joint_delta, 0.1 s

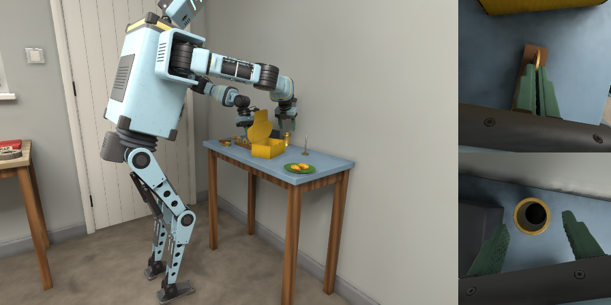R joints 97 27 -95 63 79 -54 16, 674 -196 855, 34 15 -93, 39 -92 0, 63. L joints 90 2 -98 71 83 -54 -20, 467 -126 807, -2 -40 -92, -100 -1 3, 1. Torso joints 459. Base. Camera -427 -1267 1140, 53 80 -28, 83 -55 0

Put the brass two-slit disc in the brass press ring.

R501501500502500499501500 L513524529505599447492499 B500500500
